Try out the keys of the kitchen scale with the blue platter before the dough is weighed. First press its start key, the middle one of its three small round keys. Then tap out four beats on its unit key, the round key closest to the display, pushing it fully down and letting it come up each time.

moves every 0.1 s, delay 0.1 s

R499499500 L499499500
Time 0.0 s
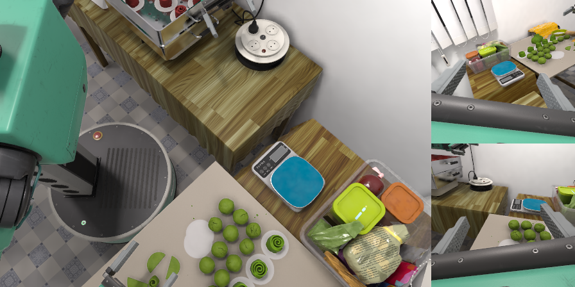C569 R464674254557507582581477446110e345701218 L510657403535507406413541471110e412651502

R499497500 L499496500
R499490500e501491499 L499489500e500491500
R499481500e501482500 L499481500e500483500
R499476500e500477500 L499476500e500478500
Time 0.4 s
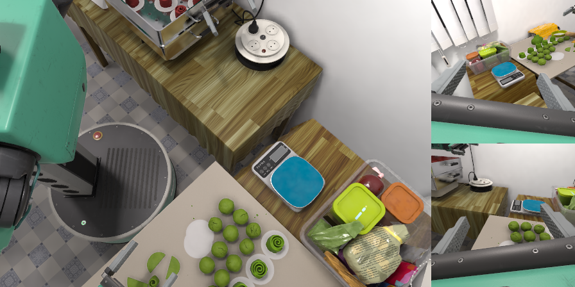C569 R464670254557507582581477446110e345700217 L510654403535507406413541471110e412649502

R499477500e500477500 L499477500e501478500
R499480500e500478501 L499480500e501478500
R499487499e499485501 L499487500e501485500
hold
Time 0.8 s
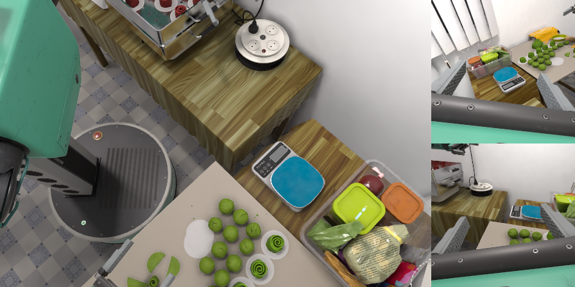C569 R464661255557507582581477446110e345690218 L510645403535507406413541471110e412639502

hold
hold
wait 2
L499499499
L501500496499500501500
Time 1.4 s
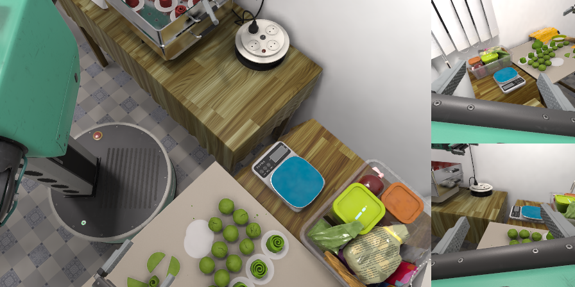C569 R463661254557507582581477446110e345689218 L510644403535507406413541471110e412638502

L504501491497499504500
L508503485495498507500e515507495
L510505478493498510500e520510493
L513507471492498512500e526510491
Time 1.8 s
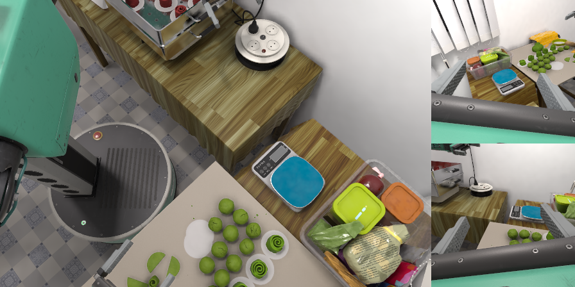C569 R463661254557507582581477446110e345689218 L512645399535505407412534468110e415640501

L514509463491498515500e532510488
L515511455490498518500e538511484
L514513447491498521500e543510480
L512516441493498523500e547506476
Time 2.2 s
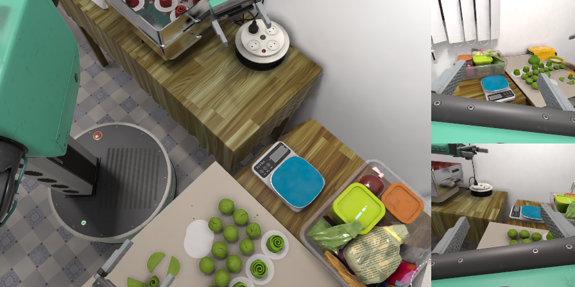C569 R464661254557507582581477446110e345689218 L518649384537500407408509463110e428645496

R499499500 L509518436494498524500e550500472
L505522434496498525500
L500526433500498525500
L496530435503497524500
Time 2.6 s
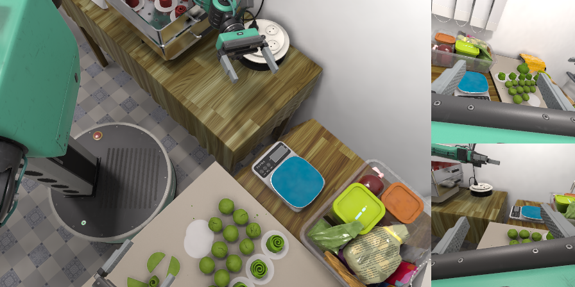C569 R464661254557507582581477446110e345689218 L523658357539506408412473461110e449646484

L493532441506496522500
L491535449509494520500e546468453
L491536460511492517500e540462454
Re502500499 L492537471512491514500e535460452
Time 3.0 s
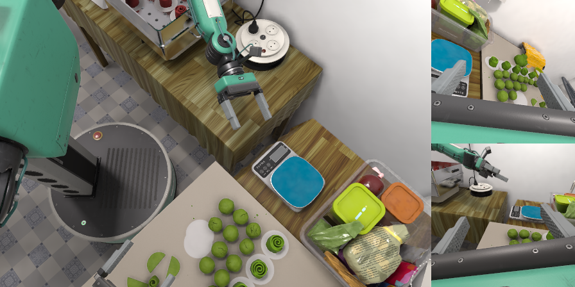C569 R464661254557507582581477446110e345689218 L521672331539525411427449454110e470636465

Re502500499 L495535482513490510500e528459453
L499531492513489507500e522459456
L503526501513488504500e517460456
L507521507512489501500e512463460
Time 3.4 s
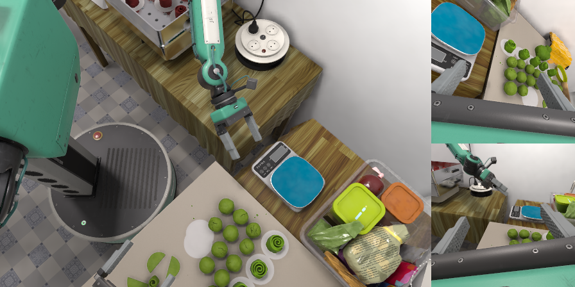C569 R464661254557507582581477446110e345689218 L519687322545547424444448435110e482620446

L508516510510490500500e508468465
L509511512508491499500e504473472
L508506512506492498500e502478478
L506503509505495498500e501484484
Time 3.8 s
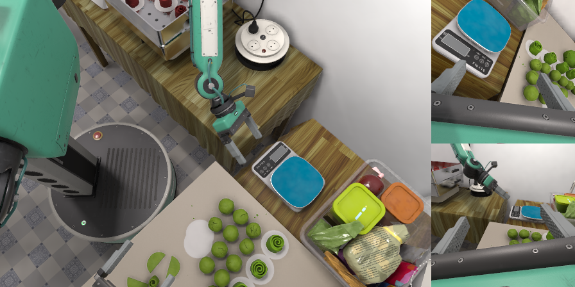C569 R464661254557507582581477446110e345689218 L523695326555557440456459420110e486607432

L503501505503497499500e501491490
Le501497495
L499500502
hold
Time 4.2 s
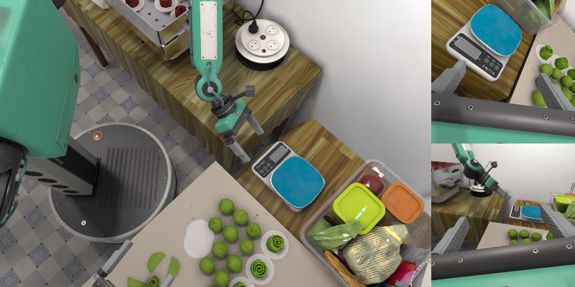C569 R464661254557507582581477446110e345689218 L525696328559559445459463416110e486602427

L499499501
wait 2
L499498501
L498498501
L498498501
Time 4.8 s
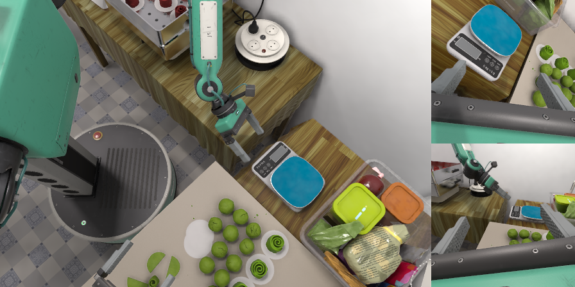C569 R464661254557507582581477446110e345689218 L525696328559559445459463416110e486602427

hold
hold
hold
L504501496500500500460e502508499
L509503491500500500460e504516497
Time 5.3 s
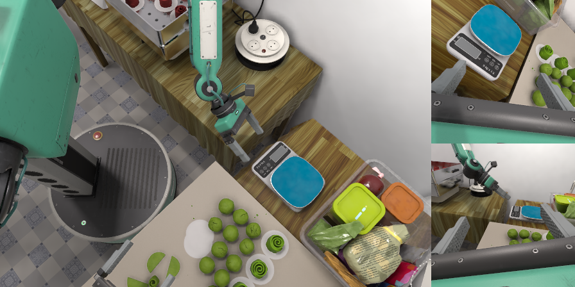C569 R464661254557507582581477446110e345689218 L525696328559559445459463416110e486602428

L513508487500500500460
L516510484500500499460
L515514484500500499460
L514516486499500500460
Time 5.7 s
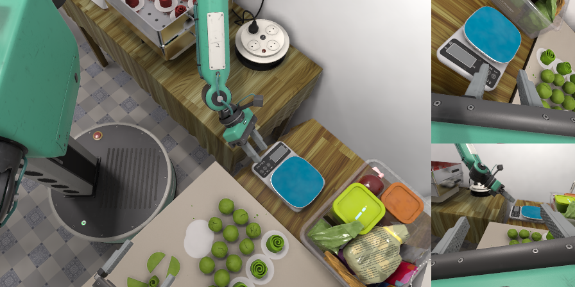C569 R464661254557507582581477446110e345688218 L531700322560559446459464416033e488608424

L511520489499500500476
L508523492
L505522494
L503520497
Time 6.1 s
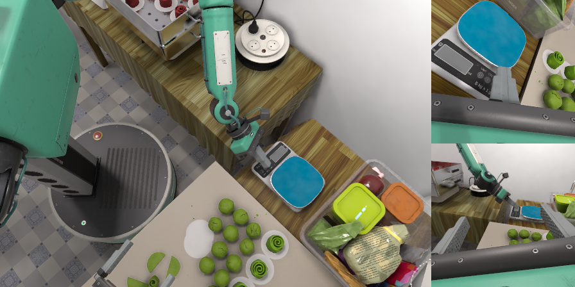C569 R464661254557507582581477446110e345688218 L536709317560559445459463416000e490617418

L500515499
L499512501
L499508501
L499507501
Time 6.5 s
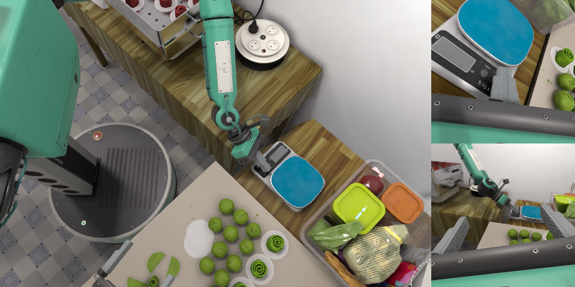C569 R464661254557507582581477446110e345688218 L536716316560559445459463416000e491624417

L500506500
L499506501
L499508501
L499512501
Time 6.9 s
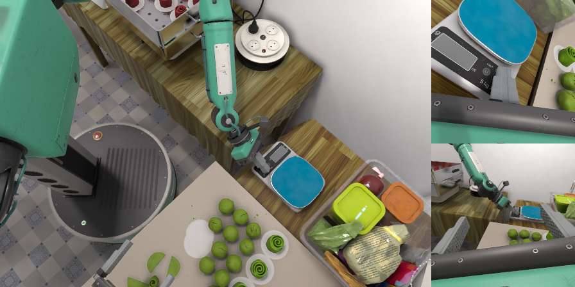C569 R463661254557507582581477446110e345688218 L536718316560558445459463416000e491627417

hold
L499512501
hold
hold
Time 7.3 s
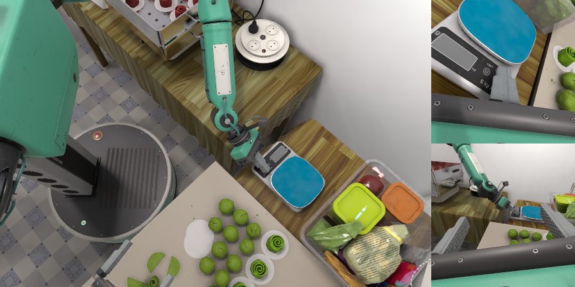C569 R463661254557507582581477446110e345688218 L536718316561557445459463417000e490629417

L499503502
L499493503
L500485503
L501479504
L504481507
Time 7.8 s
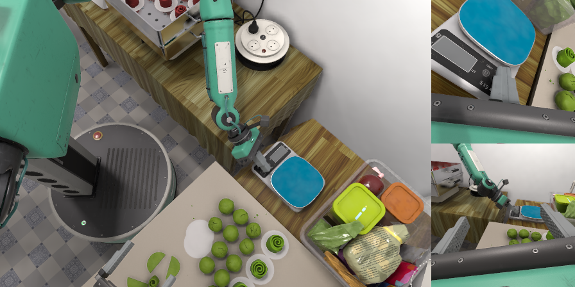C569 R464661254557507582581478446110e345689218 L537716316560558445459463416000e491625418

L506485509
L505491507
hold
hold
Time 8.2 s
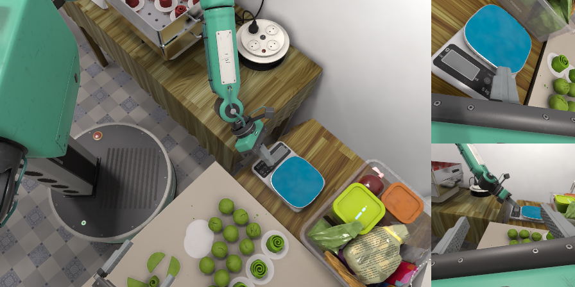C569 R463661254557507582581477446110e345688218 L539709319560559445459463416000e490619420

hold
L500505501
L500511501e501507495
L499514501e501512496
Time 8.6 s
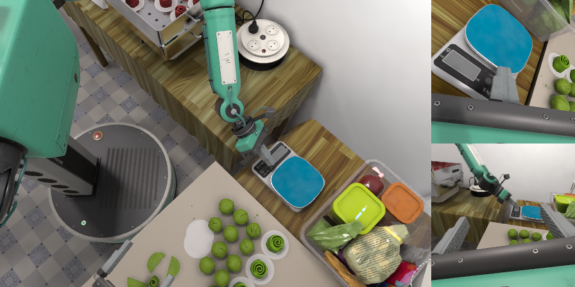C569 R463661254557507582581477446110e345688218 L539711319560559445460463416000e490620420

L498514500
L499513501
L499512501500500500500
L499514501
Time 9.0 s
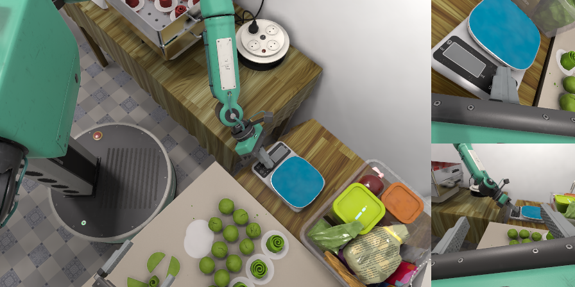C569 R464661254557507582581477446110e345689218 L539717319560559445459463416000e490625419

L499514500
L499515501
L499513501
L499503501
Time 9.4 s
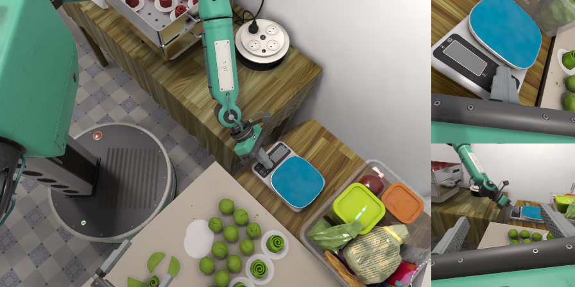C569 R463661254557507582581477446110e345689218 L539718319561557445459463417000e490628420

L499492500
L499489500
hold
L498502501
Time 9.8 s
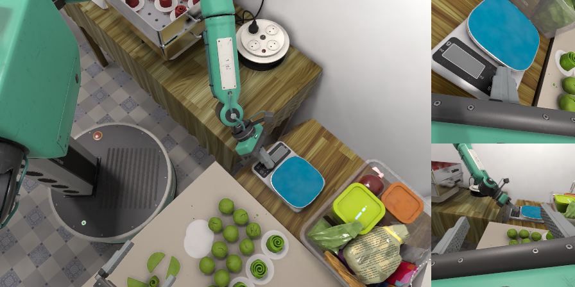C569 R464661254557507582581477446110e345689218 L539716319560559445459463416000e490624419

L499511501
L499516501
L499515501
L499515501
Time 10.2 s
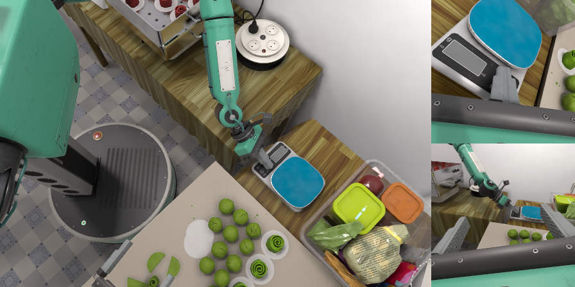C569 R463661254557507582581477446110e345689218 L539718319560558445459463417000e490627419

L499513501
L499503501
L499492501
L499489501
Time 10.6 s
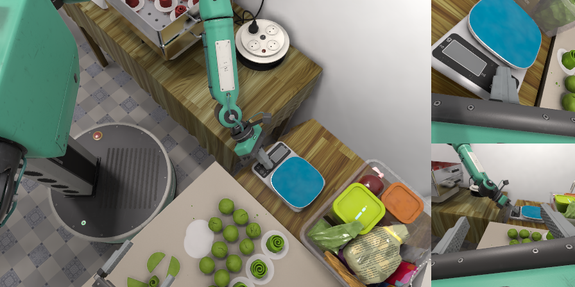C569 R464661254557507582581478446110e345689218 L539718319560558445459463417000e490628420

hold
L498502501
L499511501
L499516501
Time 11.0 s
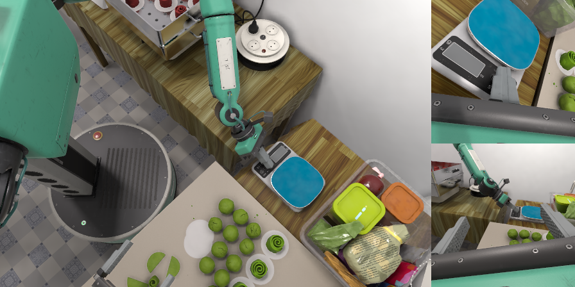C569 R463661254557507582581477446110e345689218 L539717319560559445459463416000e490625419

L499514501
L499515502
L499513502
L499503502
